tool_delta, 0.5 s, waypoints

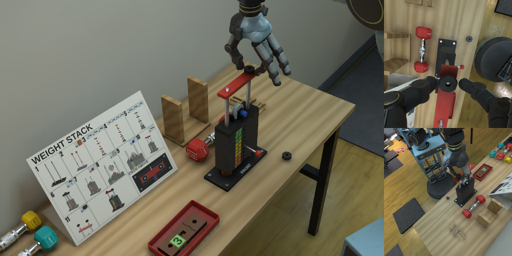R 135 809 1196, 2 100 -1, 82 -3 -57, 36, tips 0 -31 175, 30 107 170, 0 29 178, -30 106 171. Camera 1186, -3 66 75, 100 4 0

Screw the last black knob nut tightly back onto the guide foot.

R517507470500500491505t500497501i500517488m500502500r500517488
